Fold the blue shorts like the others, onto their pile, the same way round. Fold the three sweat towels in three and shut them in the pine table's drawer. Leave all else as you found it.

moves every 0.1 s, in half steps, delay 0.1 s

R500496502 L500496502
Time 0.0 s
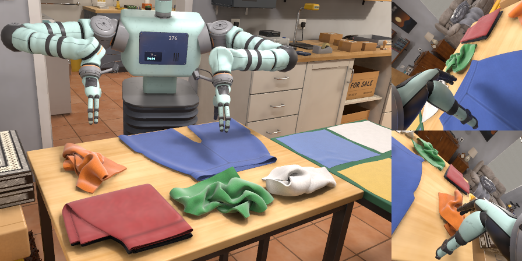C522 R427600524500600500518500402080t513490603i518589604m503590605e352552572 L522600523500600500482500598080t513510603i518411604m503410605e581559588

E510496
E535485
E568471
R502498502 L502498502 E598458
E614450
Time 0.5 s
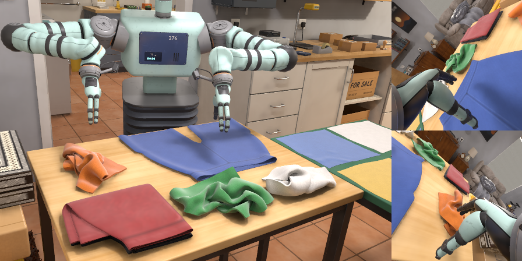C522 R427600524500600500518500402080t513490603i518589604m503590605e352552572 L522600523500600500482500598080t513510603i518411604m503410605e581559588

E613451
E593459
E560474
hold
hold
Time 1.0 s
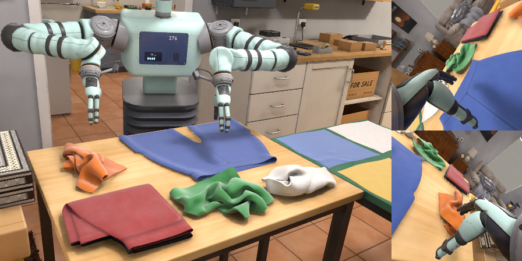C522 R427600524500600500518500402080t513490603i518589604m503590605e352552572 L522600523500600500482500598080t513510603i518411604m503410605e581559588

hold
hold
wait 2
E499500
E487502
E463504
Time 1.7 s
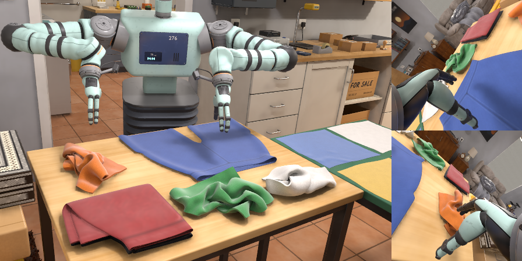C522 R427600524500600500518500402080t513490603i518589604m503590605e352552572 L522600523500600500482500598080t513510603i518411604m503410605e581559588

E432508
E400511
E374514
E356516
E348517
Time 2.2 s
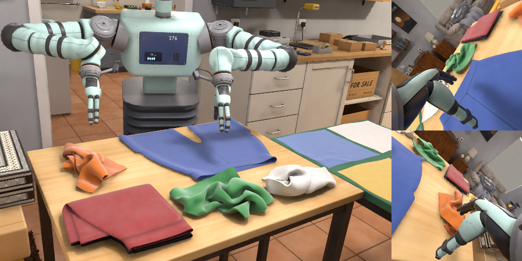C522 R427600524500600500518500402080t513490603i518589604m503590605e352552572 L522600523500600500482500598080t513510603i518411604m503410605e581559588

E350517
E362515
E384513
E413509
E447506
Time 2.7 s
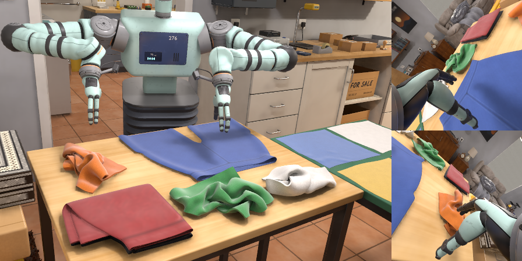C522 R427600524500600500518500402080t513490603i518589604m503590605e352552572 L522600523500600500482500598080t513510603i518411604m503410605e581559588

hold
hold
hold
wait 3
E502500
E515502
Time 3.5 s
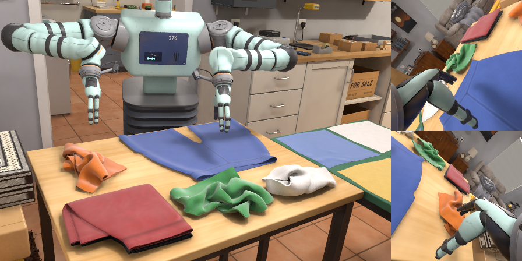C522 R427600524500600500518500402080t513490603i518589604m503590605e352552572 L522600523500600500482500598080t513510603i518411604m503410605e581559588

E542506
E576510
E607514
E628517
E634518
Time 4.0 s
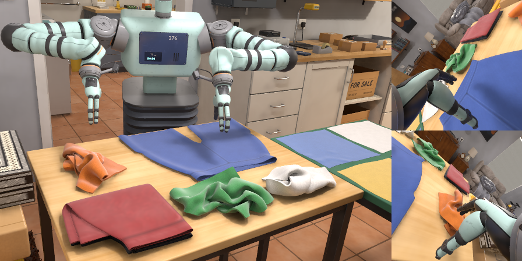C522 R427600524500600500518500402080t513490603i518589604m503590605e352552572 L522600523500600500482500598080t513510603i518411604m503410605e581559588

E626517
E603514
E569510
hold
hold
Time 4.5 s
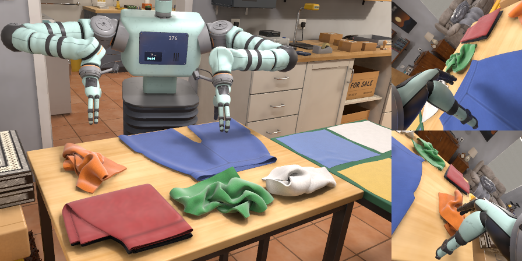C522 R427600524500600500518500402080t513490603i518589604m503590605e352552572 L522600523500600500482500598080t513510603i518411604m503410605e581559588

hold
hold
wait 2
Lm500501500
L508500501500506500500t500497501i500502501
L518502499500514500500t500492502i500505501m500503500
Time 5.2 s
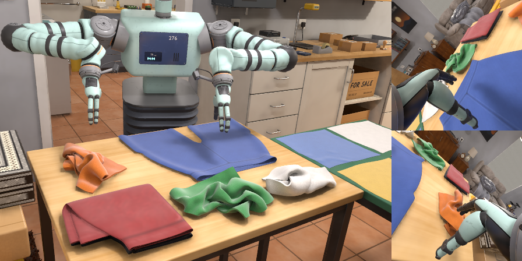C522 R427600524500600500518500402080t513490603i518589604m503590605e352552572 L522600523500600500482500598080t513510603i518411604m503411605e581559588

L527504499500520500500t500499500i500501500m500501500
L534508498500526500500t500491502i500506501m500505500
L535510496497528501500t500499500i500501500m500502500
L535508496497528501500t500496501i500504501
L535508496500528500500t500490501i500507501m500503500
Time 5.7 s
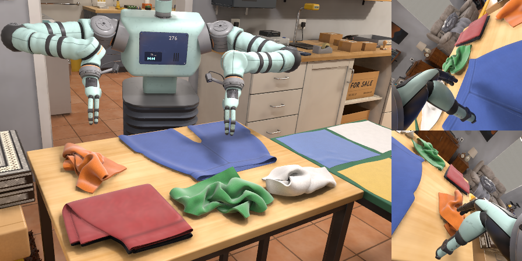C522 R427600524500600500518500402080t513490603i518589604m503590605e352552572 L529602522500600500502500600074t513503605i518417606m503415605e586561595

L535510496500528500500t500498499i500504500m500505500
L535508496500526500500t500500499m500505500
L535508496500526500500t500500499i500501500m500502500
L534510498500528500500t500487500i500509500m500506500
L535510496500528500500t500497500i500503500m500505500
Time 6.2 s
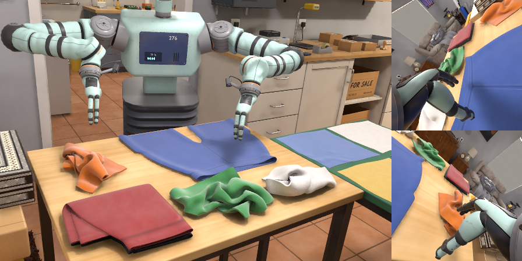C522 R427600524500600500518500402080t513490603i518589604m503590605e352552572 L539605520500600500528500596066t513499605i518422606m504420605e591561602

L535508496500528500500i500501499
L535508496500528500500t500498500i500500499m500502500
L535508496500528500500t500500499i500500499m500502500
L532510497500528500500t500498500i500502500
L532508497498528499500t500488499i500510500m500506500
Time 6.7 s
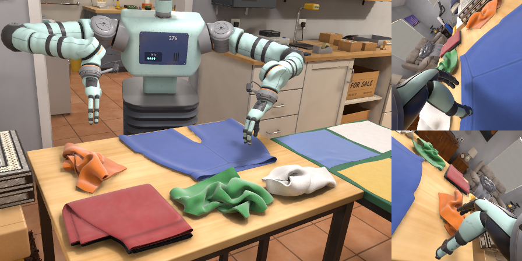C522 R427600524500600500518500402080t513490603i518589604m503590605e352552572 L549609519500600501552500585054t513493605i518427605m504425605e592563604

L532508497498528499500t500497500i500505500m500505500
L532508497500526500500t500501500i500501500m500502500
L528506497500522500500t500502500i500499500m500503500
L521504498500516500500t500501500
L515502500501512498500i500501500
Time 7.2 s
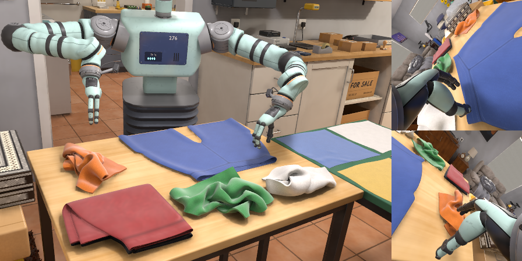C522 R427600524500600500518500402080t513490603i518589604m503590605e352552572 L557612517499600500572500570046t513490605i518431605m504430605e591566603

hold
L501498503498502499500
hold
L499496502500500500500
hold
